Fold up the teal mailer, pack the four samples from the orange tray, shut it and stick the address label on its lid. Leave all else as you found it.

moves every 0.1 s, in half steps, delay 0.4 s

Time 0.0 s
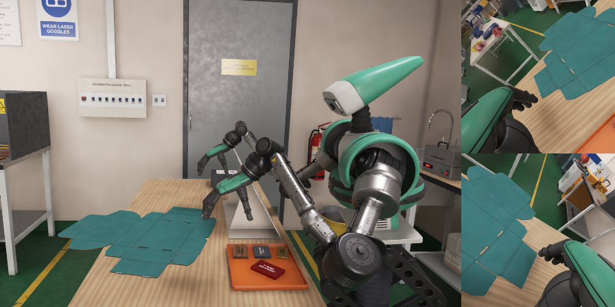C512 R488593596501600500401500514096t515488623i521606624m504606625r487607622l472604602e570603603 L504589476500600500599500486096t515512623i521394624m504394625r488393622l472396602e567588413

hold
E509501
E532503
E565506
E600510
E628513
E645515
E647515
E635513
E609511
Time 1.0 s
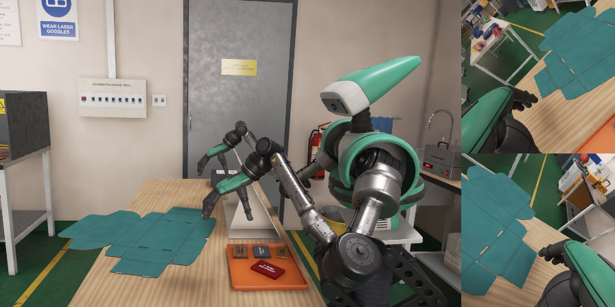C512 R488593596501600500401501514096t515488623i521606624m504606625r487607622l472604602e570603603 L504589476500600500599500486096t515512623i521394624m504394625r488393622l472396602e567588413

E572507
hold
hold
hold
hold
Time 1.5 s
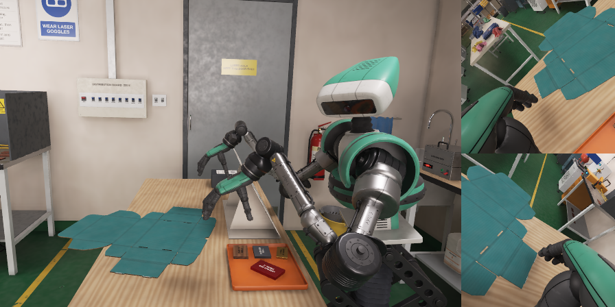C512 R488593596501600500401501514096t515488623i521606624m504606625r487607622l472604602e570603603 L504589476500600500599500486096t515512623i521394624m504394625r488393622l472396602e567588413

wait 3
E493500
E476499
E451498
E422497
E394497
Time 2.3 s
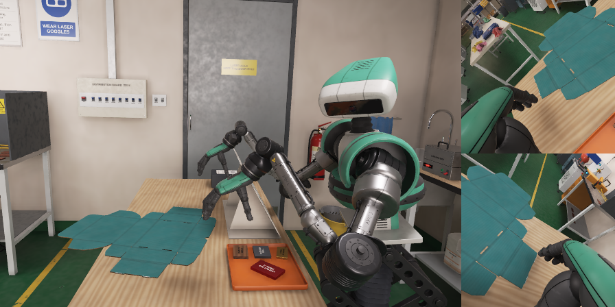C512 R488593596501600500401501514096t515488623i521606624m504606625r487607622l472604602e570603603 L504589476500600500599500486096t515512623i521394624m504394625r488393622l472396602e567588413

E368496
E347495
E331495
E320494
E315494
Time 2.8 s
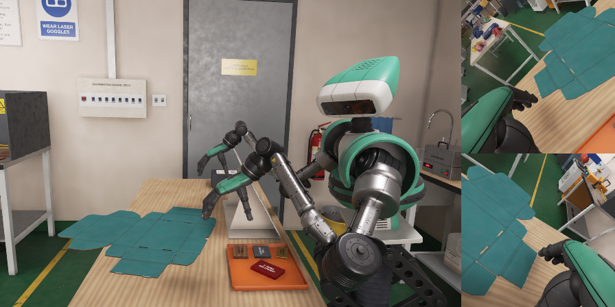C512 R488593596501600500401501514096t515488623i521606624m504606625r487607622l472604602e570603603 L504589476500600500599500486096t515512623i521394624m504394625r488393622l472396602e567588413

E316494
E324494
E336495
E354495
E377496
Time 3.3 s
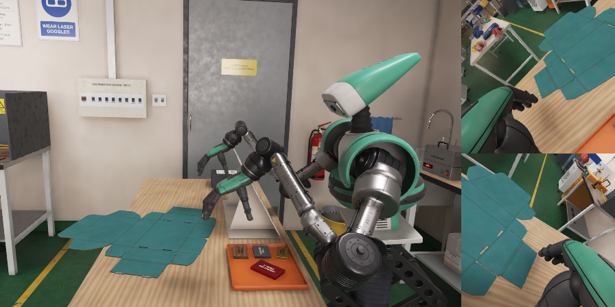C512 R488593596501600500401501514096t515488623i521606624m504606625r487607622l472604602e570603603 L504589476500600500599500486096t515512623i521394624m504394625r488393622l472396602e567588413

E404497
E434498
hold
hold
hold
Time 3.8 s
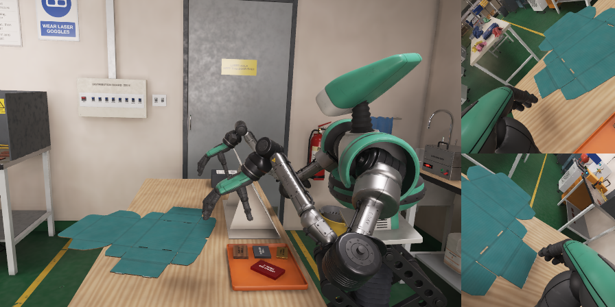C512 R488593596501600500401501514096t515488623i521606624m504606625r487607622l472604602e570603603 L504589476500600500599500486096t515512623i521394624m504394625r488393622l472396602e567588413

hold
hold
hold
hold
R496460500 L495456513501504509500
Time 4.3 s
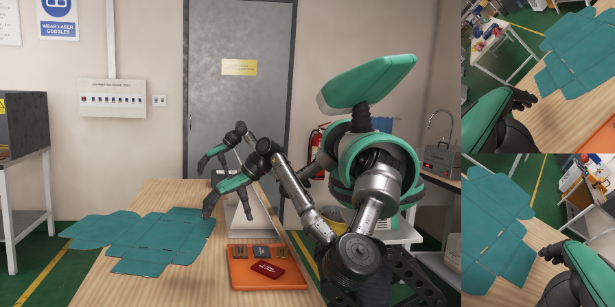C512 R488593596501600500401501514096t515488623i521606624m504606625r487607622l472604602e570603603 L504589476500600500599500486096t515512623i521394624m504394625r488393622l472396602e567588413

R492422499 L488414527504506518500e455470513
R490396498 L485388535505508526500e446452514
R492400499 L486392533506508524500e448452515
R492398499 L486390533506508524500e450444513
R499402497501498503500e470422534 L486398533504508523500e454448519
R528420493501496509500e504442568 L490432522503506516500
R563444492502494518500e534476581 L498472510
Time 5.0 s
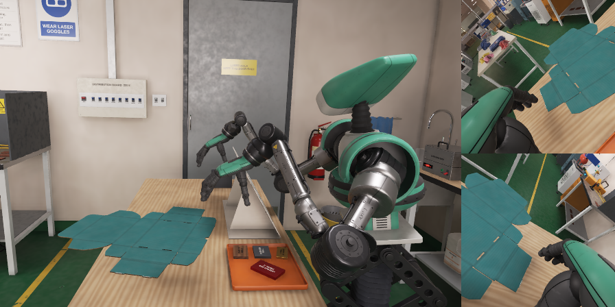C512 R487581596501600500401501514096t515488623i521606624m504606625r487607622l472604602e563596603 L502575481489599502598511483096t515512623i521394624m504394625r488393622l472396602e560583415

R589470484500492523500e549512568
R599482480501492526500e564520569
R605492477501492526500e576516576
R598496479502490524500e580504577
R565498486e556498551
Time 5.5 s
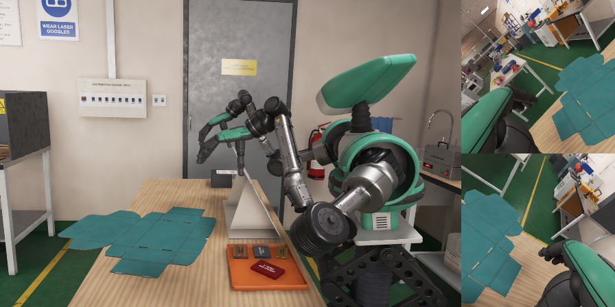C512 R489560595497600501401497513096t515488623i521606624m504606625r487607622l472604602e560581613 L498556487475597505594525478096t515512623i521394624m504394625r488393622l472396602e551573418

R528500493499496504500
hold
hold
hold
E508501
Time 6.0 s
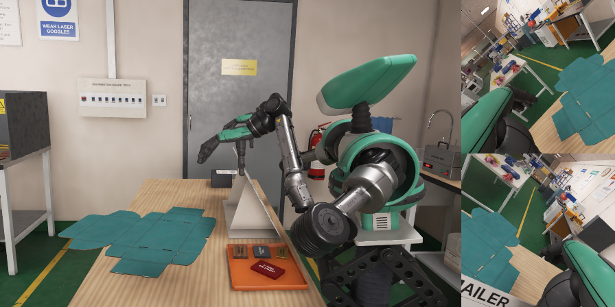C512 R513556590474597502404474505096t515488623i521606624m504606625r487607622l472604602e576584629 L499556487475597506594526478096t515512623i521394624m504394625r488393622l472396602e551574418

E530502
E563504
E598505
E625507
E640508
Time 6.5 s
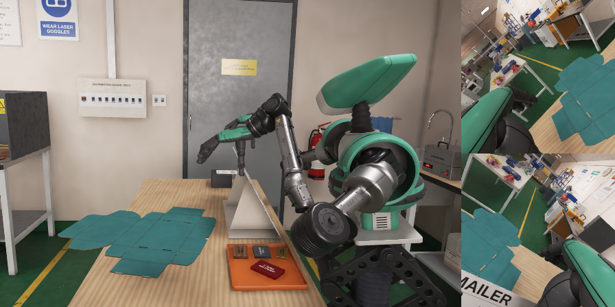C512 R513556590474597501403474505096t515488623i521606624m504606625r487607622l472604602e577584629 L499556487475597506594526478096t515512623i521394624m504394625r488393622l472396602e551573418

E639508
E623507
E593505
hold
hold
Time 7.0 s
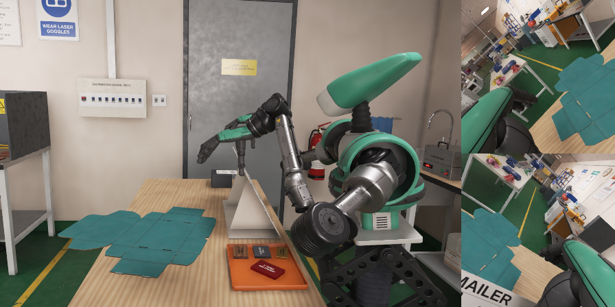C512 R513556590474597501403474505096t515488623i521606624m504606625r487607622l472604602e577584629 L499556487475597506594526478096t515512623i521394624m504394625r488393622l472396602e551573418

hold
hold
hold
hold
hold
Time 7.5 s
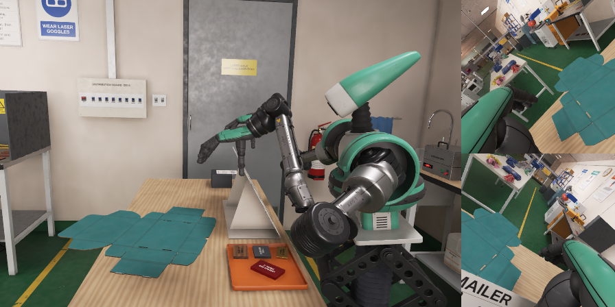C512 R513556590474597501403474505096t515488623i521606624m504606625r487607622l472604602e577584629 L499556487475597506594526478096t515512623i521394624m504394625r488393622l472396602e551573418

B500498499
B502490492
B504476480
B506460468
B507448459
B509441453
B509439450
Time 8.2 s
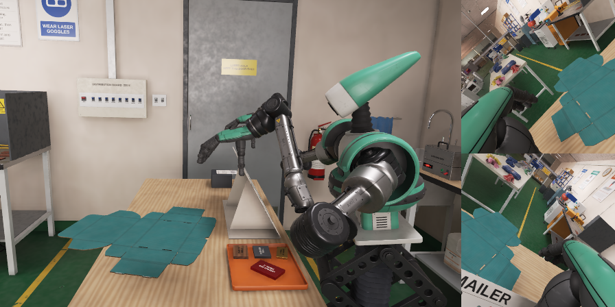C512 R513556590474597501403474505096t515488623i521606624m504606625r487607622l472604602e577584631 L499556487475597506594526478096t515512623i521394624m504394625r488393622l472396602e550573420

B508442452
B506450459
B505462469
B504477481
hold
